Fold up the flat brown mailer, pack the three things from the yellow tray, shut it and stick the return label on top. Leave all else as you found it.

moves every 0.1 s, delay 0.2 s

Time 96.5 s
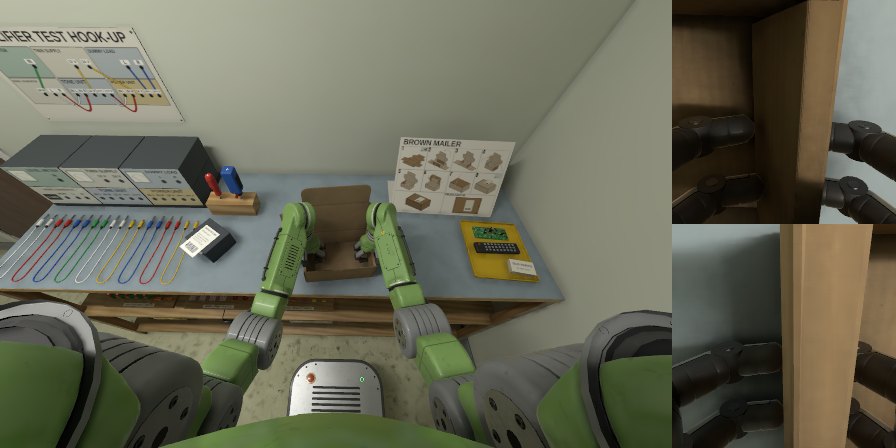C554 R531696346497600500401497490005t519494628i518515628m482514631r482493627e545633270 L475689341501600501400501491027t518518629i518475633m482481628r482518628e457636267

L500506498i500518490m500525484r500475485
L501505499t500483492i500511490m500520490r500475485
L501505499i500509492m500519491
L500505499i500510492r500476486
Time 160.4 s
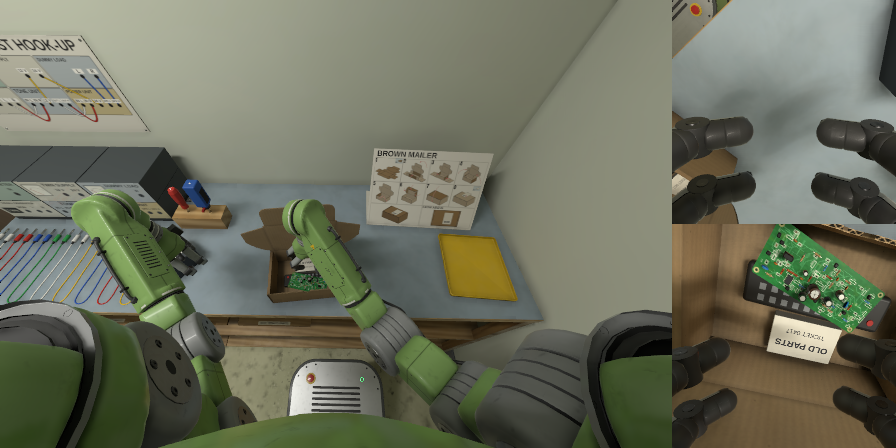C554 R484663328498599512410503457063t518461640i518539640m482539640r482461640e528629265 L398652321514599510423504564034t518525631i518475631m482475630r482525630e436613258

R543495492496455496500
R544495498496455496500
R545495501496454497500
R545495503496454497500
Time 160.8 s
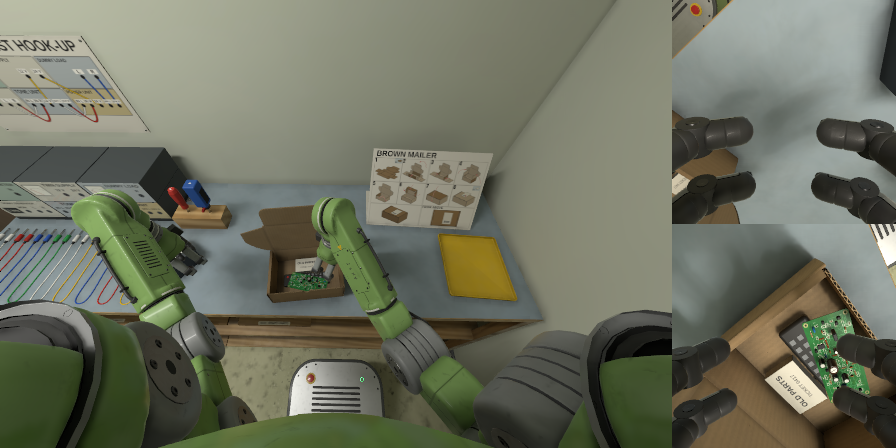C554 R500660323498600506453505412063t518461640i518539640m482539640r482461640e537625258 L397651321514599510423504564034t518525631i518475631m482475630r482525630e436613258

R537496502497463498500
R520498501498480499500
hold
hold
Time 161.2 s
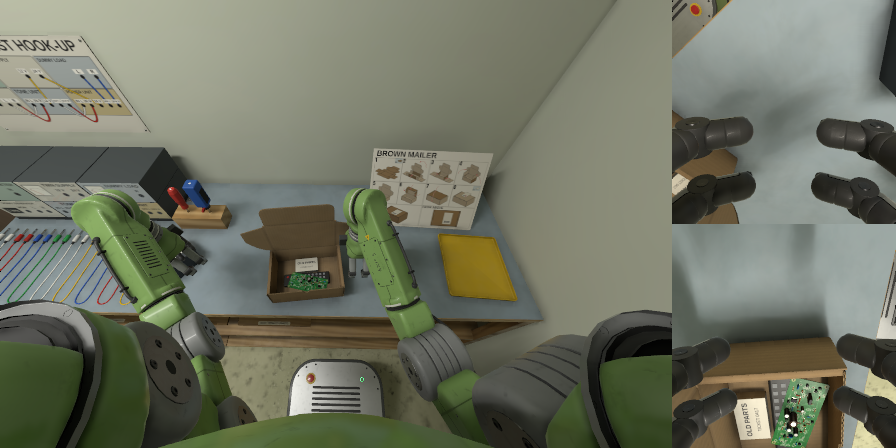C554 R516659324499600501508501400063t518461640i518539640m482539640r482461640e543619255 L397651321514599510423504564034t518525631i518475631m482475630r482525630e436613258

hold
hold
hold
R501499498
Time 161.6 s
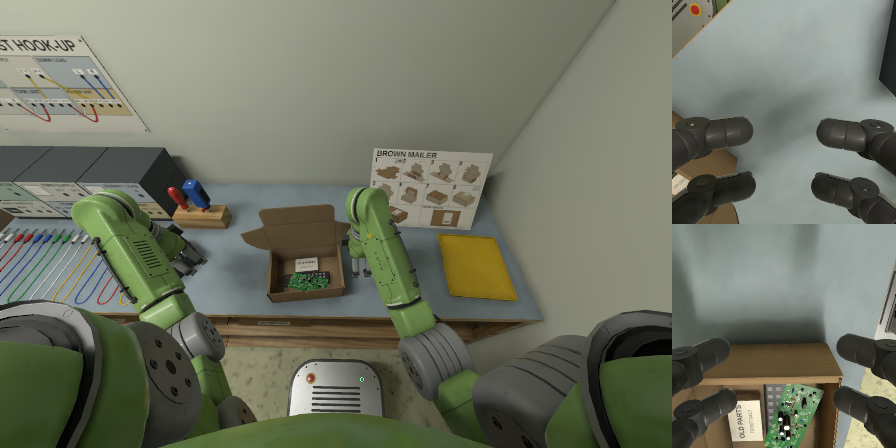C554 R516659325499600500510500400063t518461640i518539640m482539640r482461640e543618255 L397651321513599510423504564034t518525631i518475631m482475630r482525630e436613258

hold
R501499498
hold
hold
R488502498501517500500
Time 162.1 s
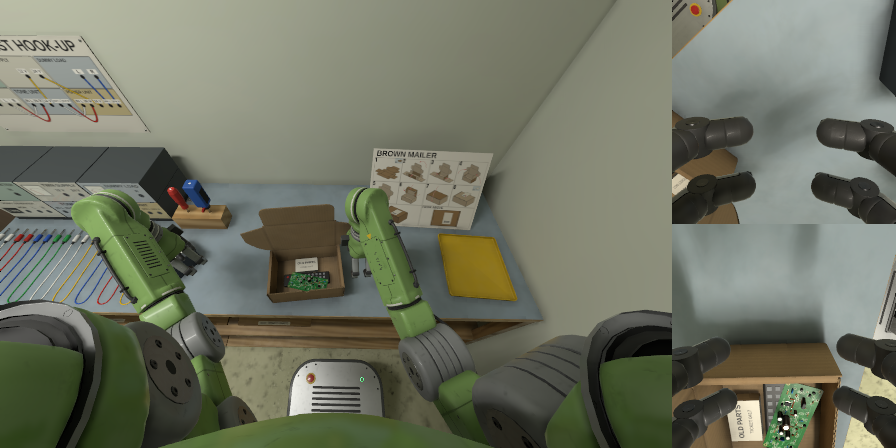C554 R516659324499600500510500400063t518461640i518539640m482539640r482461640e543618255 L397651321513599510423504564034t518525631i518475631m482475630r482525630e436613258

R474504498503535500500
R467504498504544500500e489512506 Le500499500
R466504497503544500500
R467504497503544501500
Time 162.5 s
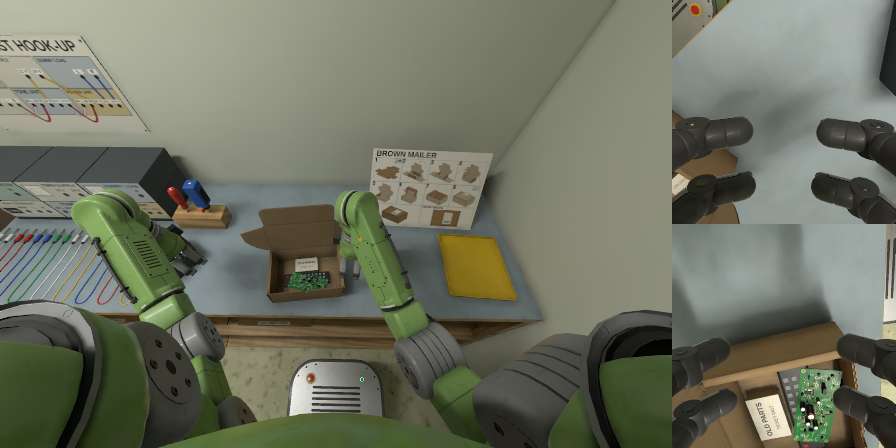C554 R509660324500600503479503402063t518461640i518539640m482539640r482461640e541620256 L397651321513599510423504564034t518525631i518475631m482475630r482525630e436613258

R467505498504544502500e486509507 Le500499500
R468506500504544503500
R468508501504544504500
R470511504505544504500
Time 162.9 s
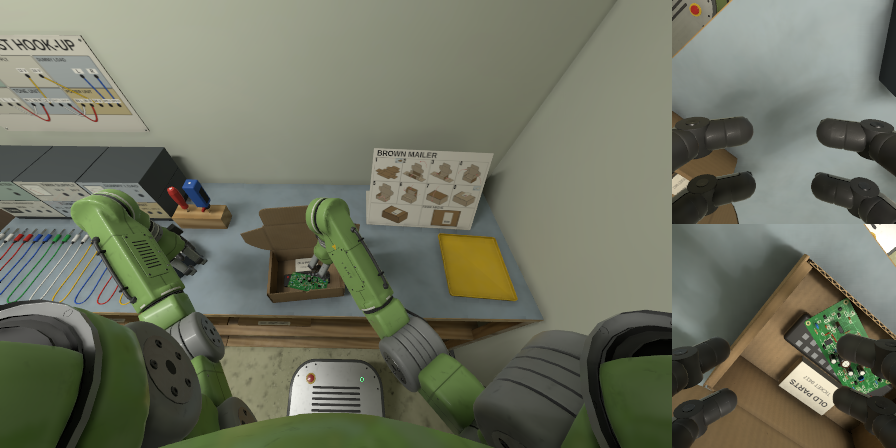C554 R497661324502600506431506428063t518461640i518539640m482539640r482461640e536624259 L398651321513599510423504564034t518525631i518475631m482475630r482525630e436612258

R472514507505544504500
R475517510504544505500
R478521511504541506500
R487532507503526504500e495510501
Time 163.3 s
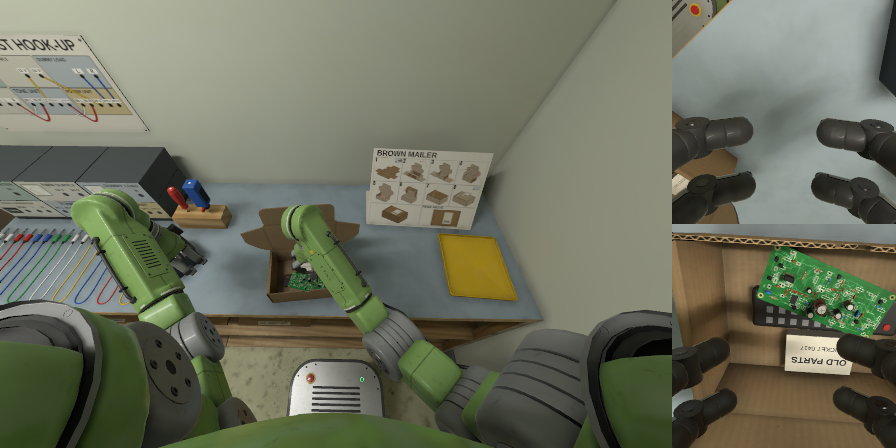C554 R483667326504599511401505490063t518461640i518539640m482539640r482461640e529629263 L398651321513599510423504564034t518525631i518475631m482475630r482525630e436612258

R497541502502510502500
R502539498
R502530498
R501519499501500501500
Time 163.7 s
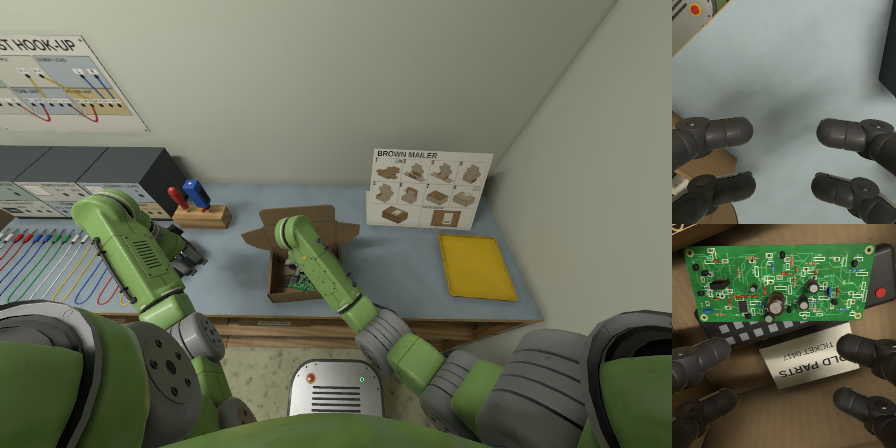C554 R478679329504599513402501522063t518461640i518539640m482539640r482461640e526634265 L398652321513599510423504564034t518525631i518475631m482475630r482525630e437612258

R501513499
R501508499
R502506499
Rt500501500
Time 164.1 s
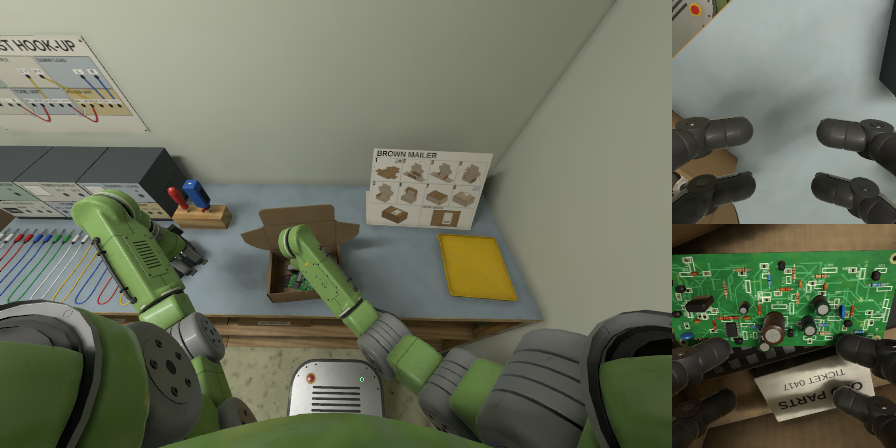C554 R478688329503599513402500522062t518460640i518539640m482539640r482461640e527637264 L398652321513599510423504564034t518525631i518475631m482475630r482525630e436612258

hold
hold
R502498499t500496508i500507508m500505507r500495507
R502490498500499500500t500490509i500515509m500511507r500489507
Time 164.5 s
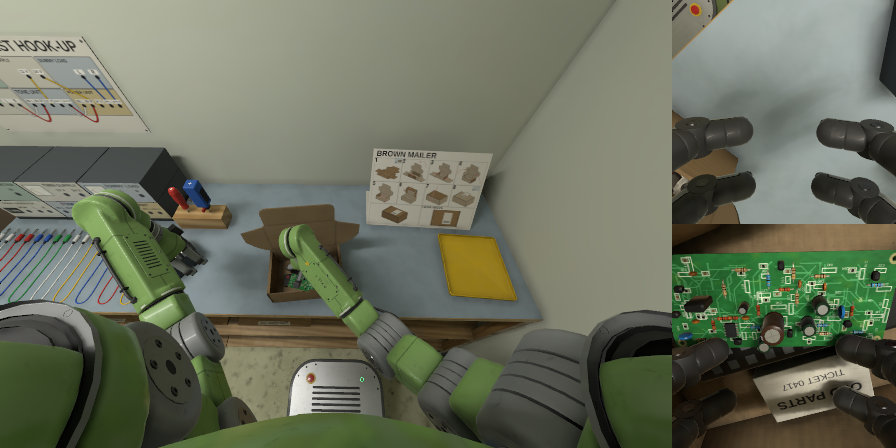C554 R478689330503599513402500522063t518460640i518539639m482539640r482461640e527637264 L397652321513599510423504564034t518525631i518475631m482475630r482525630e436613259

R502486495501493500500t500480507i500523507m500515505r500485505
R502487492501487500500t500481502i500520502m500513502r500487502
R501492493500489500500t500491499i500507499r500491500
Rt500499498i500499498
